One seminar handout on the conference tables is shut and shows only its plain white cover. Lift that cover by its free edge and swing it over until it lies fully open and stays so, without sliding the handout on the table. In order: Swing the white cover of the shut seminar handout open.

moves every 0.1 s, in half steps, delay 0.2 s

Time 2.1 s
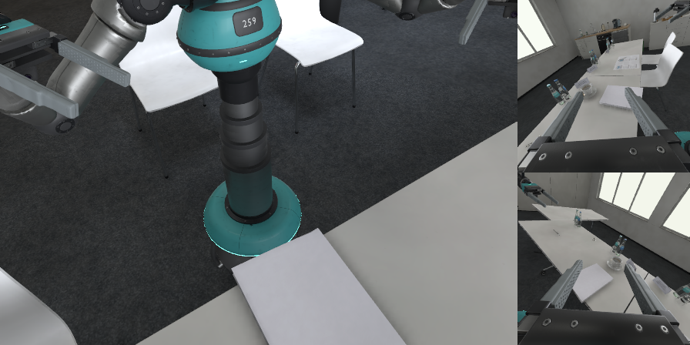C548 R450558337588530462467481408080e391600389 L582567374446528421421515560080e584588468

hold
R502506499502500499500
R504516498507502497497
R505534497515504495500
R509552496523506493490
R513568494529508491500
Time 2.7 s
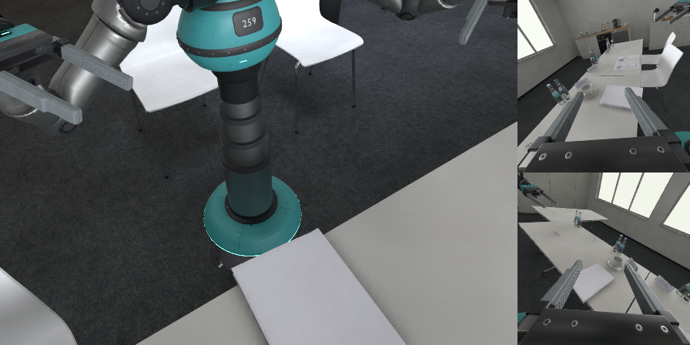C548 R450561337588530463465487407077e392603391 L582567374446528421421515560080e584588468

R514576493532510489491
R515578495534510488500
R515580495532508489490
R514580493532510489500
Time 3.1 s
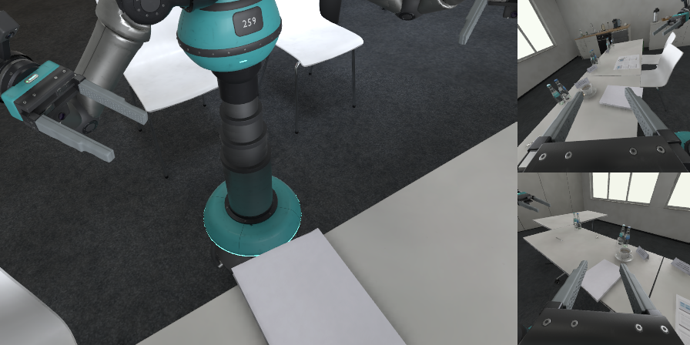C548 R453577336588531464459512410061e397611400 L582567374446528421421515560080e584588468

R514580493534510488493
R514580493534510488500
R514580493535510490497
R513578496535510490500
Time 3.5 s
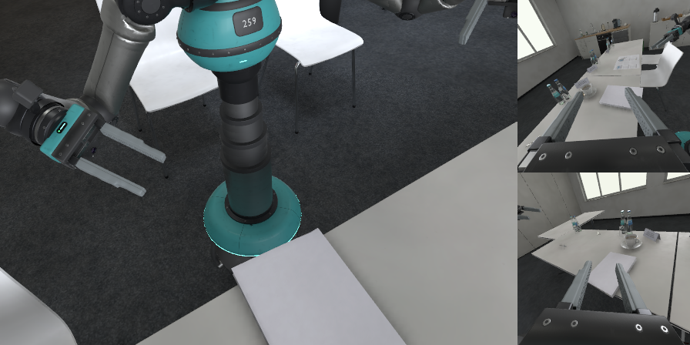C548 R457595334589531466455538419045e402616408 L582567374446528421421515560080e584588468

R513578496534510488500
R514578493534508488500
R514578493534508488500
R514578493532510489500e528514513
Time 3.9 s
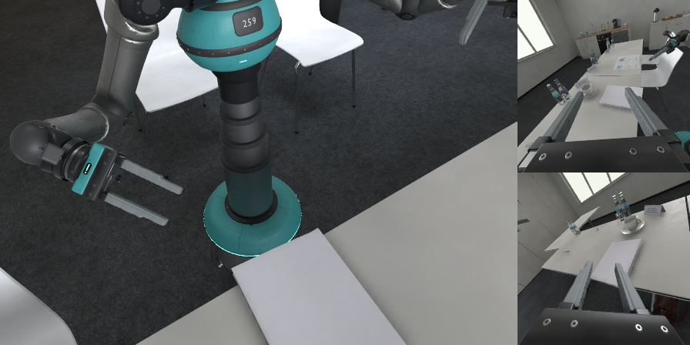C548 R460612333589532468455561435042e407619414 L582567374446528421421515560080e584588468

R515580495533510491500
R517578494535510490500
R514578493534510488500
R513574494532510489500
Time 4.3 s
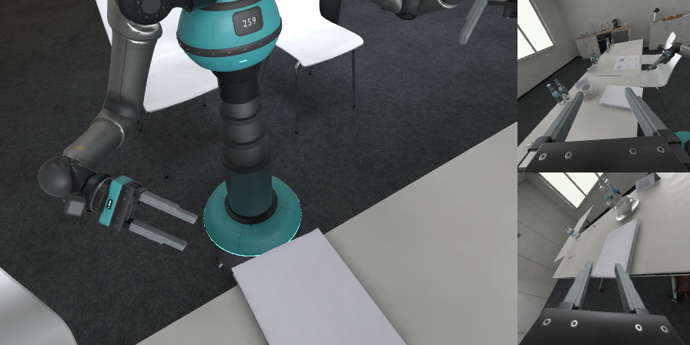C548 R464629332590532470458579456042e412622416 L582567374446528421421515560080e584588468

R513568494531508490500
R511554495523506493500
R505536497515506495500
R503518501508504498500
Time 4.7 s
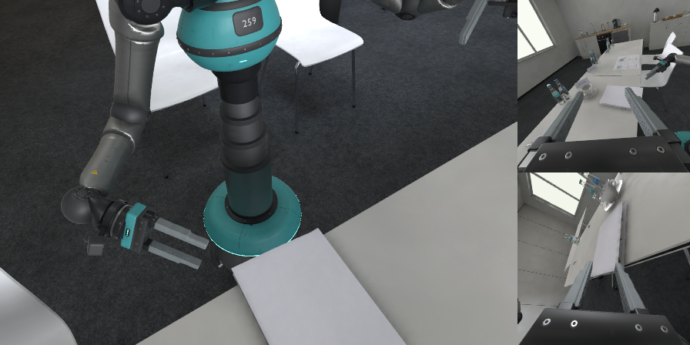C548 R466644331591531472463590477042e416624415 L582567374446528421421515560080e584588468

R502508499
Re508504498
R500500500500500500500
hold
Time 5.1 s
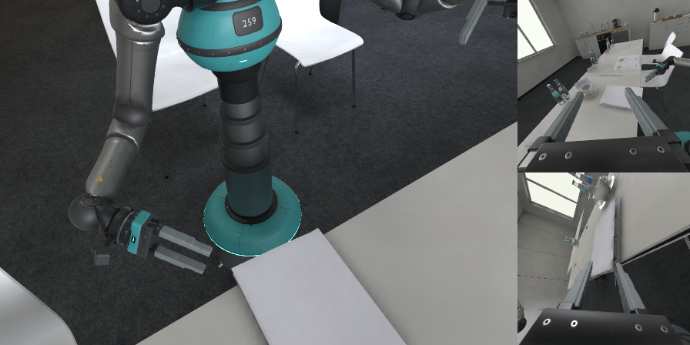C548 R467646330591531471463591481042e417624414 L582567374446528421421515560080e584588468

hold
R504506498
R513518496503500496500
R528528493506500488500
R539534488507500483500
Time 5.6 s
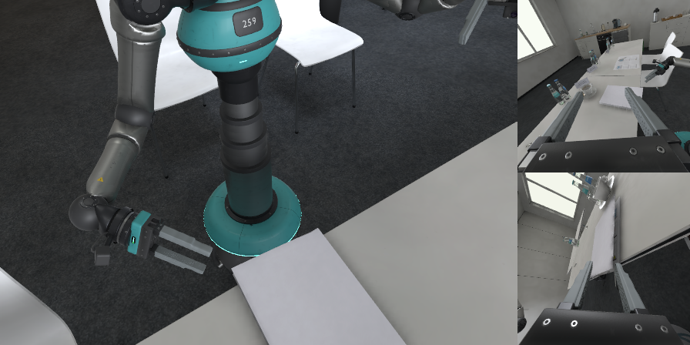C548 R468647330591531472464591482042e418625414 L582567374446528421421515560080e584588468

R542530486506500486500
R542516486
R537506489502500499500
R533502491
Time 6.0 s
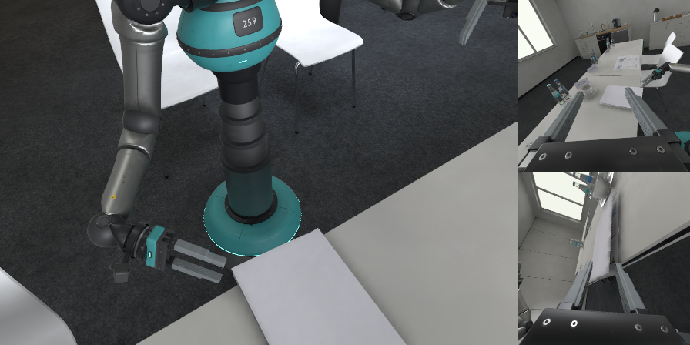C548 R476654328594522473473595486042e425626409 L582567374446528421421515560080e584588468

R530502492
R526500494
R518492496
R513482498
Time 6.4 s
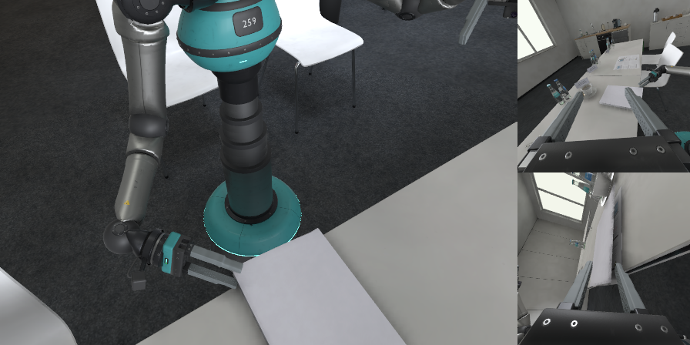C548 R483654326594523473473595486042e428627408 L582567374446528421421515560080e584588468

R508470503492500502500
R508456507479500503500
R510450511471500505500e506502526
R512450512468498507500e509502527
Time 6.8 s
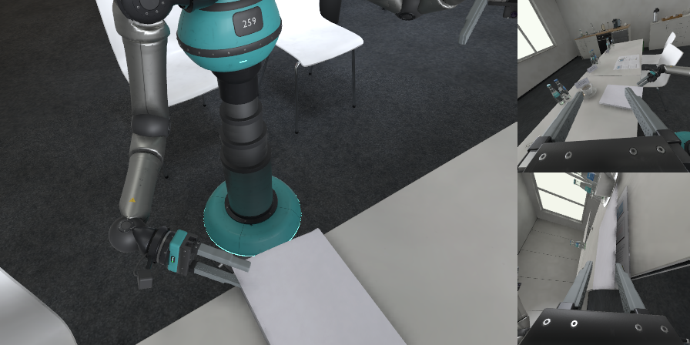C548 R486649326593522472472594482042e428627410 L582567374446528421421515560080e584588468

R512458512470498508500e506502522
R511472508478498504500
R507484505487500502500
hold
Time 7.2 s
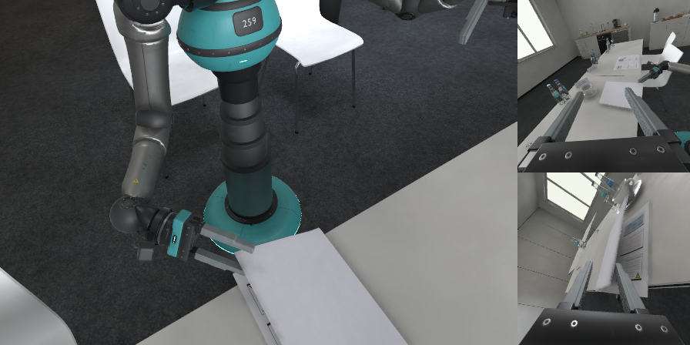C548 R488639328593520468468587462042e429627415 L582567374446528421421515560080e584588468

hold
hold
R504492503494498501500
R507484505488498503500
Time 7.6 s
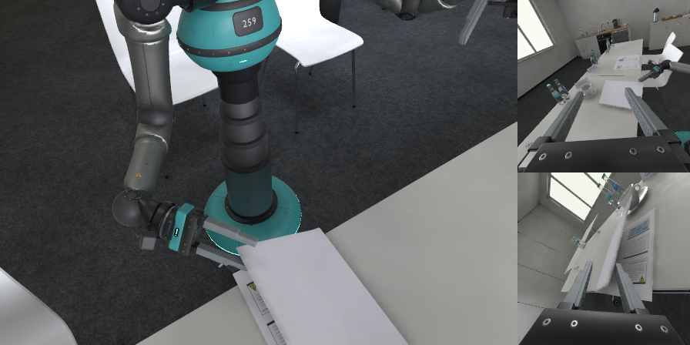C548 R489638329593520467467585459042e429627415 L582567374446528421421515560080e584588468

R515472513480500505500
R524460517470500506500
R531452523466498508500
R538448524464498508500
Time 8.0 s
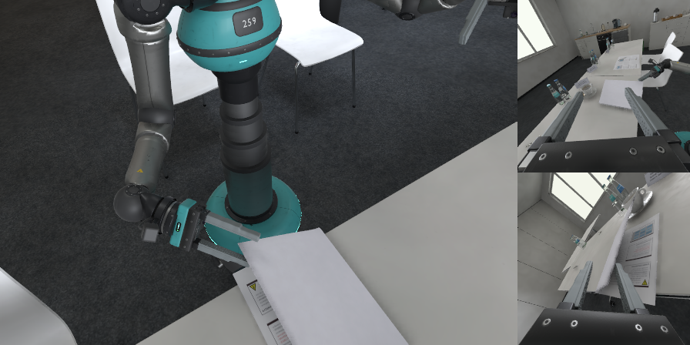C548 R491633331592518466465579449042e430627419 L582567374446528421421515560080e584588468

R543450530463498507500
R550454534463498507500e530500534
R556460533463500507500
R559464531463500507500
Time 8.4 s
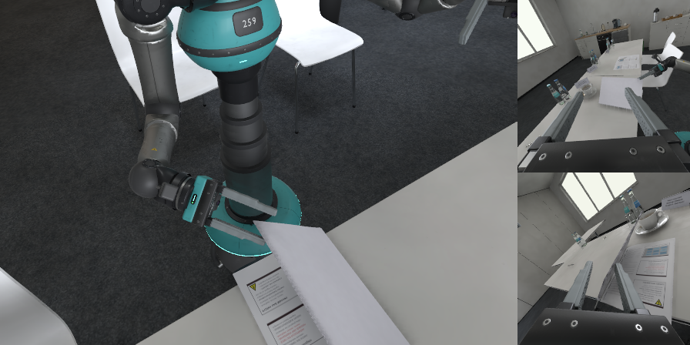C548 R500622336592514462462559429042e435627425 L582567374446528421421515560080e584588468

R564470527463500507500
R569478524463500507500
R573486523464502508500e517496516
R570494522462504509500e505498511
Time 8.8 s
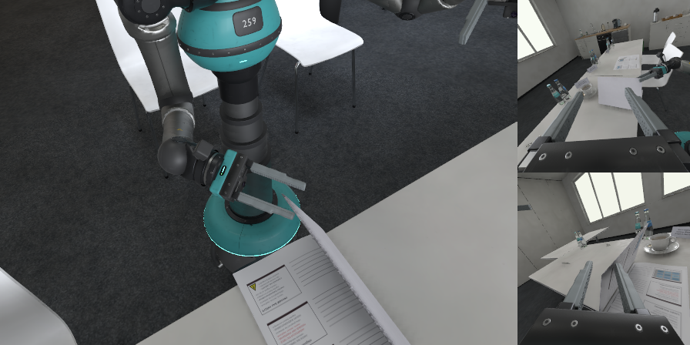C548 R513614343591507459459535416042e442627431 L582567374446528421421515560080e584588468

R568502521462504509500e494500501
R569508522465502510500e496502495
R568512527466500512500
R567518532466496512500
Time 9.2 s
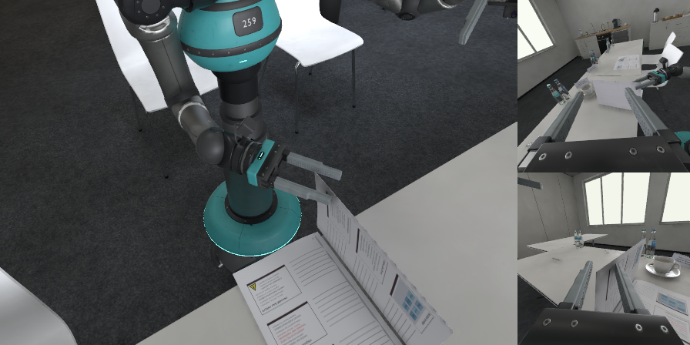C548 R528613347589502455455508411042e442626431 L582567374446528421421515560080e584588468

R564524536465494515500
R559530536467492518500
R559534536468490517500
R557540535471488518500e510504475
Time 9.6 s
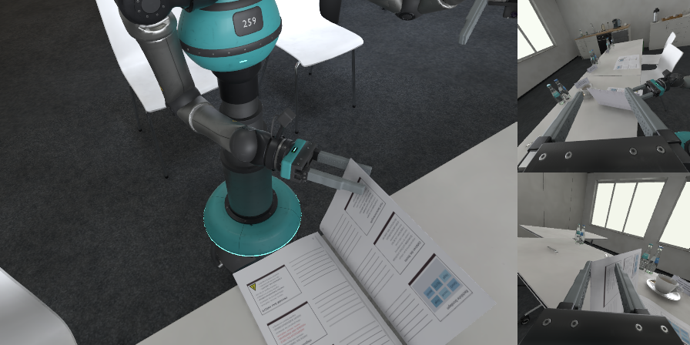C548 R543617354590499457458479412042e444627429 L582567374446528421421515560080e584588468

R553544532472486520500e512504474
R552548530472484520500e511504468
R547556528473484522500e511502463
R543560528474484524500
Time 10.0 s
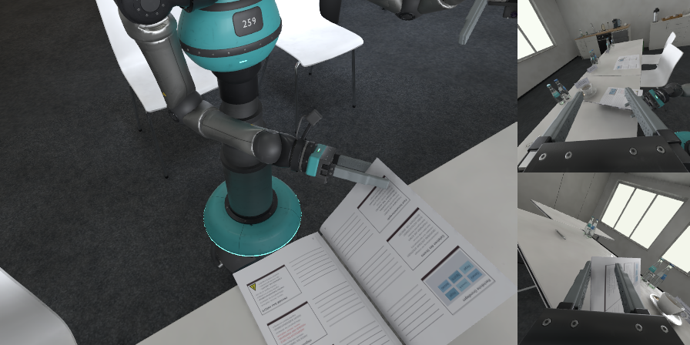C548 R556625362594504465471454416042e446628423 L582567374446528421421515560080e584588468

R537562526476484523500
R533564522478484524500
R526566516479482526500
R520564515479482526500
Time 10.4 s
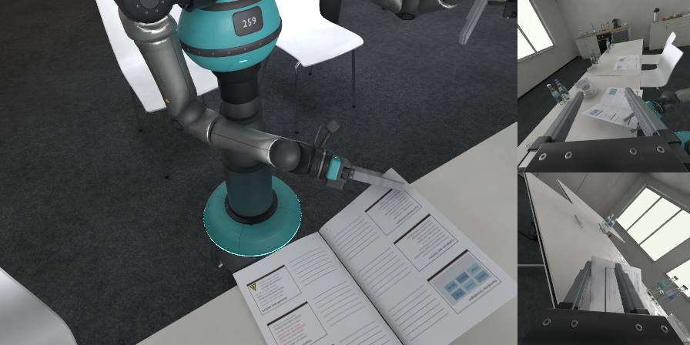C548 R565639368596514475490435425042e449628415 L582567374446528421421515560080e584588468

R512560512482486522500
R505548511487488515500
R499532516493494508500
R493518521
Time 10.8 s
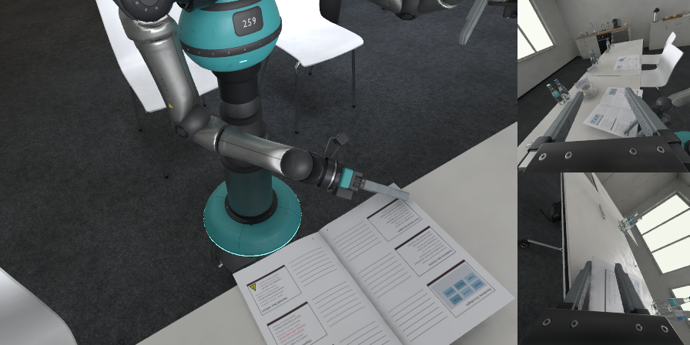C548 R569652371595528482510425435042e451627409 L582567374446528421421515560080e584588468

R490504534
R487494542501498502509
R484466541503498501500
R482432527502500499535
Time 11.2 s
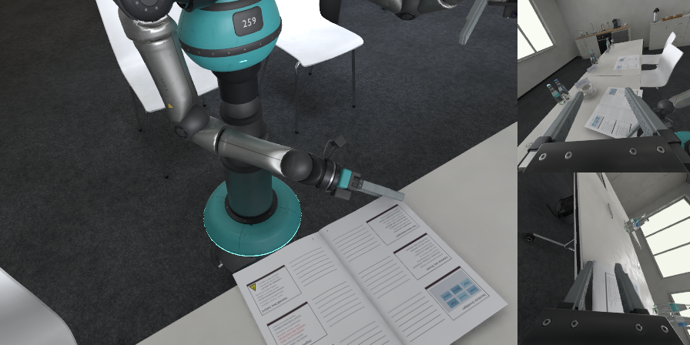C548 R568655376594529483512423437042e449628415 L582567374446528421421515560080e584588468

R475418517
R469420508500500500521e482500527
R473440504e481500507
R481462502
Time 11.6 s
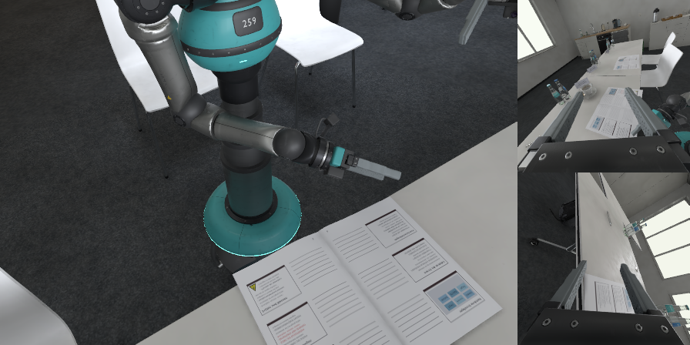C548 R562640381594529483513424436073e447628425 L582567374446528421421515560080e584588468

R491480500
hold
R500500500
hold
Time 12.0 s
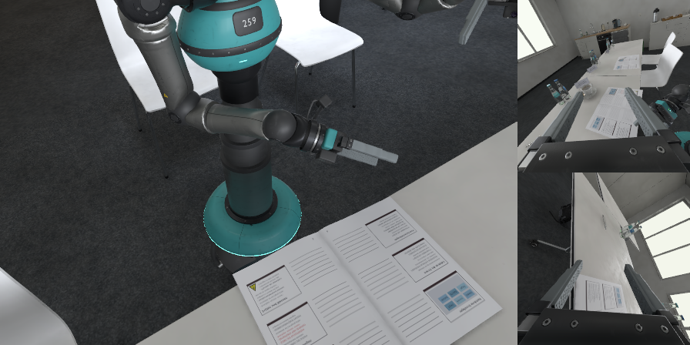C548 R559633381594529484513424436080e445627425 L582567374446528421421515560080e584588468

hold
hold
hold
hold
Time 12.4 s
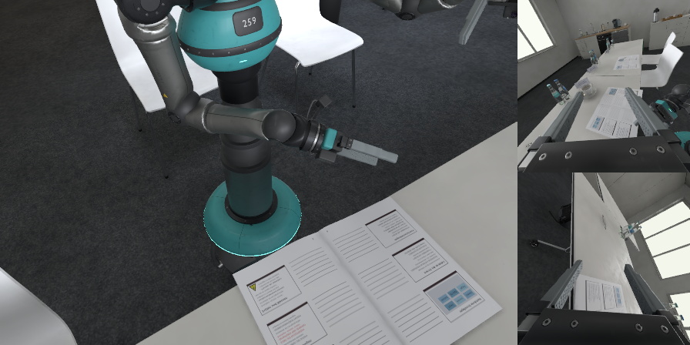C548 R559633382594529484513424436080e445627425 L582567374446528421421515560080e584588468

hold
hold
hold
hold
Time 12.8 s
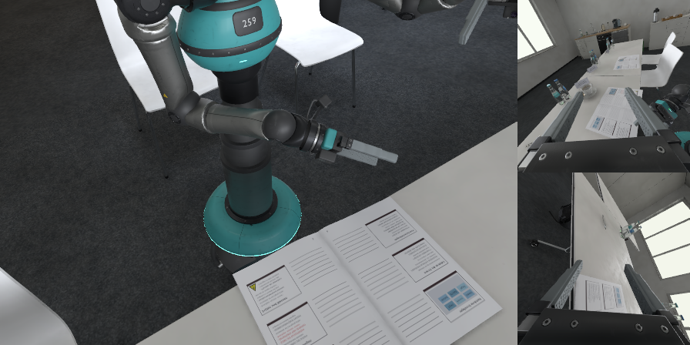C548 R559633382594529484513424436080e445627425 L582567374446528421421515560080e584588468

done
